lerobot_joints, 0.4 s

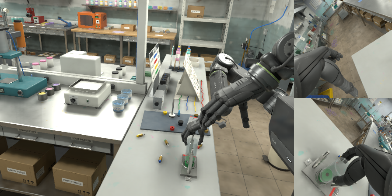R joints 121 36 -117 129 66 -69 98, 459 -83 135, 0 1 -100, 100 1 0, 45, tips 12 10 105, 20 68 106, 5 68 105, -8 35 49, -18 34 45. L joints 165 46 -133 85 117 -80 26, 486 300 455, 0 0 -100, -100 0 0, 81, tips 13 10 103, 18 -89 104, 3 -90 105, -11 -90 102, -24 -88 86. Torso joints 684. Base. Camera 665 771 719, 0 -91 -41, -100 -3 5
{"right_j1.pos": 121.0, "right_j2.pos": 36.0, "right_j3.pos": -117.1, "right_j4.pos": 128.7, "right_j5.pos": 65.7, "right_j6.pos": -69.1, "right_j7.pos": 98.5, "right_grip.pos": 56, "right_thumb_x.pos": 12.0, "right_thumb_y.pos": 10.4, "right_thumb_z.pos": 104.7, "right_index_x.pos": 20.0, "right_index_y.pos": 68.1, "right_index_z.pos": 105.6, "right_middle_x.pos": 5.3, "right_middle_y.pos": 68.0, "right_middle_z.pos": 105.3, "right_ring_x.pos": -8.2, "right_ring_y.pos": 35.1, "right_ring_z.pos": 49.5, "right_little_x.pos": -18.1, "right_little_y.pos": 34.2, "right_little_z.pos": 45.0, "left_j1.pos": 165.3, "left_j2.pos": 46.1, "left_j3.pos": -133.3, "left_j4.pos": 84.7, "left_j5.pos": 117.0, "left_j6.pos": -80.1, "left_j7.pos": 26.2, "left_grip.pos": 100, "left_thumb_x.pos": 12.6, "left_thumb_y.pos": 10.4, "left_thumb_z.pos": 103.3, "left_index_x.pos": 17.7, "left_index_y.pos": -89.0, "left_index_z.pos": 104.3, "left_middle_x.pos": 3.3, "left_middle_y.pos": -89.5, "left_middle_z.pos": 105.2, "left_ring_x.pos": -10.5, "left_ring_y.pos": -90.1, "left_ring_z.pos": 102.1, "left_little_x.pos": -23.7, "left_little_y.pos": -87.9, "left_little_z.pos": 85.7, "t1.pos": 684.1, "forward.pos": 0.0, "left.pos": 0.0, "turn_left.pos": 0.0}

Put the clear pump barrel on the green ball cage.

{"right_j1.pos": 117.7, "right_j2.pos": 35.2, "right_j3.pos": -119.6, "right_j4.pos": 129.0, "right_j5.pos": 60.1, "right_j6.pos": -68.2, "right_j7.pos": 101.8, "right_grip.pos": 37, "right_thumb_x.pos": 11.7, "right_thumb_y.pos": 17.3, "right_thumb_z.pos": 103.8, "right_index_x.pos": 19.7, "right_index_y.pos": 65.0, "right_index_z.pos": 105.4, "right_middle_x.pos": 5.3, "right_middle_y.pos": 64.4, "right_middle_z.pos": 105.3, "right_ring_x.pos": -8.2, "right_ring_y.pos": 35.2, "right_ring_z.pos": 49.4, "right_little_x.pos": -17.9, "right_little_y.pos": 34.2, "right_little_z.pos": 44.9, "left_j1.pos": 165.3, "left_j2.pos": 46.1, "left_j3.pos": -133.2, "left_j4.pos": 84.6, "left_j5.pos": 117.0, "left_j6.pos": -80.1, "left_j7.pos": 26.2, "left_grip.pos": 100, "left_thumb_x.pos": 12.6, "left_thumb_y.pos": 10.4, "left_thumb_z.pos": 103.3, "left_index_x.pos": 17.7, "left_index_y.pos": -89.0, "left_index_z.pos": 104.3, "left_middle_x.pos": 3.3, "left_middle_y.pos": -89.5, "left_middle_z.pos": 105.2, "left_ring_x.pos": -10.5, "left_ring_y.pos": -90.1, "left_ring_z.pos": 102.1, "left_little_x.pos": -23.7, "left_little_y.pos": -87.9, "left_little_z.pos": 85.7, "t1.pos": 683.5, "forward.pos": 0.1, "left.pos": -0.1, "turn_left.pos": 0.0}
